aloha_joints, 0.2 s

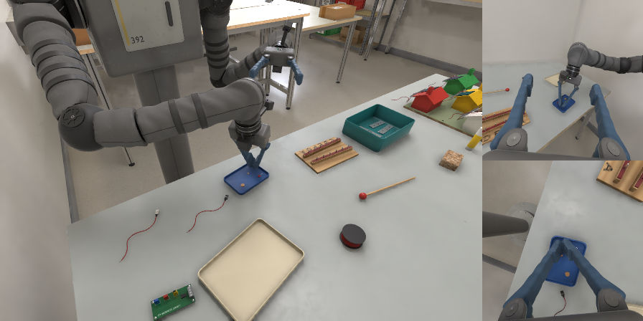R joints 61 6 -74 85 -142 106 -81, 458 113 834, -14 23 -96, 86 51 0, 0. L joints -21 7 41 143 -111 88 -72, 366 253 1036, 72 -69 -7, -69 -73 4, 124. Camera 897 -220 1327, -63 41 -66, 55 83 -1
[-0.366, 0.117, 0.717, 2.491, -1.929, 1.537, -1.259, 1.00, 1.062, 0.110, -1.300, 1.477, -2.483, 1.849, -1.415, 0.00]

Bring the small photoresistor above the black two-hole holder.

[-0.366, 0.117, 0.716, 2.491, -1.929, 1.537, -1.258, 1.00, 1.056, 0.143, -1.265, 1.555, -2.507, 1.848, -1.270, 0.00]
